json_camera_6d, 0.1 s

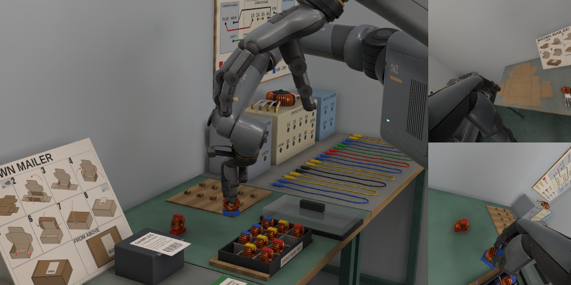R 40 131 1641, -3 95 32, -17 -32 93, 15, tips 16 30 123, 25 62 125, 6 62 125, -13 41 58. L 70 -54 888, -1 96 27, 99 -2 14, 96, tips 17 13 122, 29 -106 123, 6 -107 125, -18 -107 121. Base. Camera 687, 1 -96 -27
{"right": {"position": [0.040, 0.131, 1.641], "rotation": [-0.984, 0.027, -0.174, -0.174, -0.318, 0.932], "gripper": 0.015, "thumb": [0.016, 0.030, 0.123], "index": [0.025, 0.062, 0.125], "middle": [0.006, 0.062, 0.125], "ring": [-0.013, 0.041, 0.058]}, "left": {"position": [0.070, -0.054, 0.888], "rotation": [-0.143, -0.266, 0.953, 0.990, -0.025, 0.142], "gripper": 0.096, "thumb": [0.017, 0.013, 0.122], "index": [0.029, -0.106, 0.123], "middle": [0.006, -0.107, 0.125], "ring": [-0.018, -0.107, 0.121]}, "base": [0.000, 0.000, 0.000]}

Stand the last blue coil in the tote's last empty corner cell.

{"right": {"position": [0.042, 0.142, 1.606], "rotation": [-0.905, 0.094, -0.414, -0.422, -0.301, 0.855], "gripper": 0.000, "thumb": [0.020, 0.055, 0.114], "index": [0.024, 0.048, 0.120], "middle": [0.006, 0.049, 0.119], "ring": [-0.013, 0.041, 0.058]}, "left": {"position": [0.070, -0.054, 0.888], "rotation": [-0.143, -0.266, 0.953, 0.990, -0.025, 0.142], "gripper": 0.096, "thumb": [0.017, 0.013, 0.122], "index": [0.029, -0.106, 0.123], "middle": [0.006, -0.107, 0.125], "ring": [-0.018, -0.107, 0.121]}, "base": [0.000, 0.000, 0.000]}
